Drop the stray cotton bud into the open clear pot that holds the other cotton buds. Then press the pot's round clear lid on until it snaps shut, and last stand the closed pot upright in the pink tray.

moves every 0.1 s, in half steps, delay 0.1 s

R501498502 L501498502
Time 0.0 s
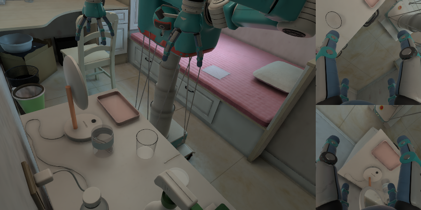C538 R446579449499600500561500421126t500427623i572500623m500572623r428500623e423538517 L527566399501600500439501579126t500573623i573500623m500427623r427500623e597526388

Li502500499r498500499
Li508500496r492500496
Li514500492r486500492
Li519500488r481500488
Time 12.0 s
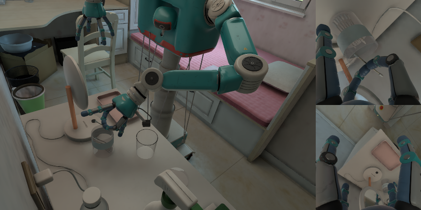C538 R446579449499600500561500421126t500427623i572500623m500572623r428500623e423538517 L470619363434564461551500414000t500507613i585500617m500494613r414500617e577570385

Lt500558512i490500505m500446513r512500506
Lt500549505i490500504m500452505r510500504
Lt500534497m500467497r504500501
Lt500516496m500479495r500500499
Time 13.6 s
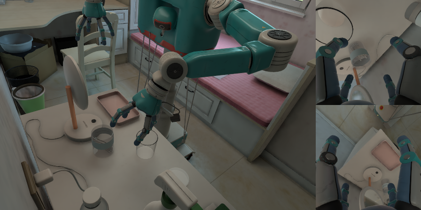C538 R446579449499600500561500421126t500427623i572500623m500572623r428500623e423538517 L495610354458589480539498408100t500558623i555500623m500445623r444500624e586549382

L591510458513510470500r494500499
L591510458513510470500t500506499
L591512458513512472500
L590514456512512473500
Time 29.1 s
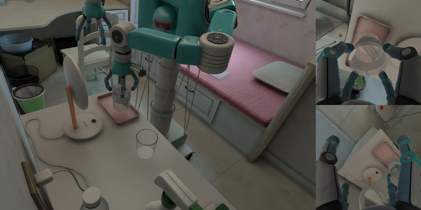C538 R446579449499600500561500421126t500427623i572500623m500572623r428500623e423538517 L477614413497600502524503403069t500543623i543500622m500461623r460500623e546556384

Li463503486m499535486r536503486
Li463503486m499535486r536503486
Li463503486m499535486r536503486
L500510500i463503486m499535486r536503486
L500524500502502499500i463503486m499535486r536503486
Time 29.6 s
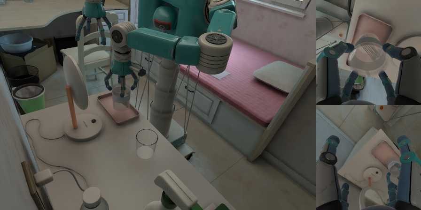C538 R446579449499600500561500421126t500427623i572500623m500572623r428500623e423538517 L477615413497600502524503403069t500543623i543500622m500461623r460500623e546557385

L500530500i463503486m499535486r536503486
L502528499500500500500i463503486m499535486r536503486
L503522501i463503486m499535486r536503486
L501516502i463503486m499535486r536503486
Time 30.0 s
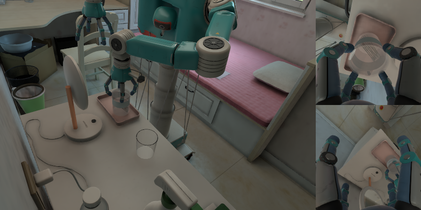C538 R446579449499600500561500421126t500427623i572500623m500572623r428500623e423538517 L477621413498600503523503403069t500543623i543500622m500461623r460500623e546560385

L501508502i463503486m499535486r536503486
Li463503486m499535486r536503486
Li463503486m499535486r536503486
Li463503486m499535486r536503486
Lt500477494i468502490m499531489r532502490
Lt500490499i486501498m499514498r514501498
L503498501t500501500i500500501m500499500r499500500
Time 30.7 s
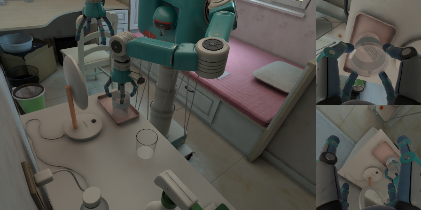C538 R446579449499600500561500421126t500427623i572500623m500572623r428500623e423538517 L477623413497600502523503403069t500544623i543500622m500461623r460500623e545561386

Lt500502500i501500500m500498500r498500500
L502498499t500503500i502500500m500498500r497500500
Lt500503500i503500500m500497500r497500500
Lt500510500i510500500m500487500r488500500
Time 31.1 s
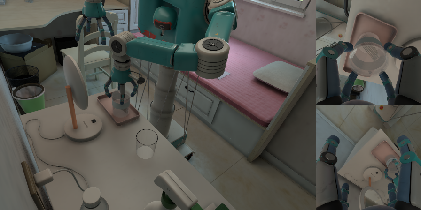C538 R446579449499600500561500421126t500427623i572500623m500572623r428500623e423538517 L477623413497600503523503403075t500546623i545500623m500458623r458500623e545561385

Lt500513500i514500500m500483500r484500500
Lt500510500i511500500
Lt500504500
hold
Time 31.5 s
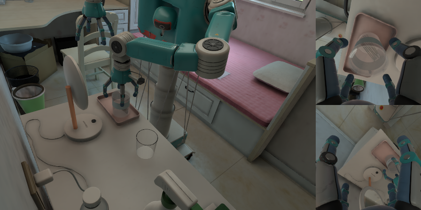C538 R446579449499600500561500421126t500427623i572500623m500572623r428500623e423538517 L477623413497600503523503403102t500558623i557500623m500444624r444500623e546561385

hold
L503476503
L503454503
L507440506
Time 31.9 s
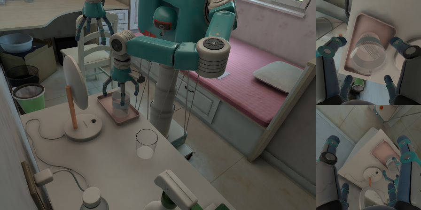C538 R446579449499600500561500421126t500427623i572500623m500572623r428500623e423538517 L477618413497600503523503403104t500559623i559500623m500441623r441500623e546559385

L515434509
L528424513
L542418518
L548422522
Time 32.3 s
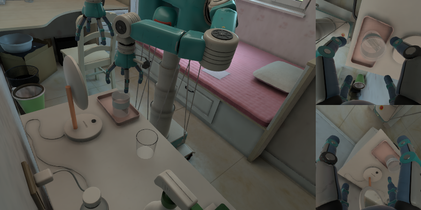C538 R446579449499600500561500421126t500427623i572500623m500572623r428500623e423538517 L482603416497600503523503403105t500559623i559500623m500441623r441500623e549551383

L546426523499500498500
L535442519
L524458513
L514478507
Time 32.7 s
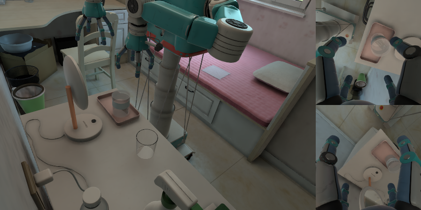C538 R446579449499600500561500421126t500427623i572500623m500572623r428500623e423538517 L489592419497600502523503403105t500559623i559500623m500441623r441500623e553545382

hold
hold
hold
hold
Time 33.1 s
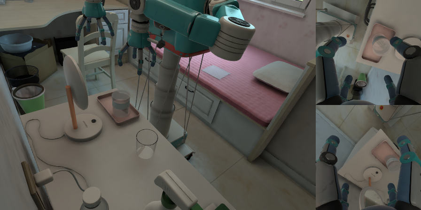C538 R446579449499600500561500421126t500427623i572500623m500572623r428500623e423538517 L490590419498600502524503403105t500559623i559500623m500441623r441500623e554544381

hold
hold
hold
hold
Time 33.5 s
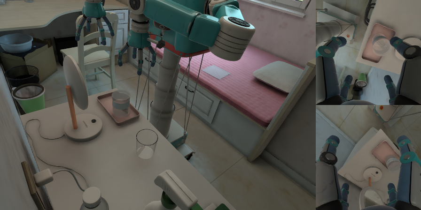C538 R446579449499600500561500421126t500427623i572500623m500572623r428500623e423538517 L490590419498600502524503403105t500559623i559500623m500441623r441500623e554544381

hold
hold
hold
hold
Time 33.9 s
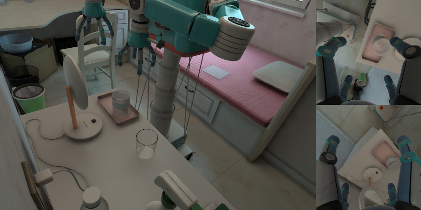C538 R446579449499600500561500421126t500427623i572500623m500572623r428500623e423538517 L490590419498600502524503403105t500559623i559500623m500441623r441500623e554544381

done
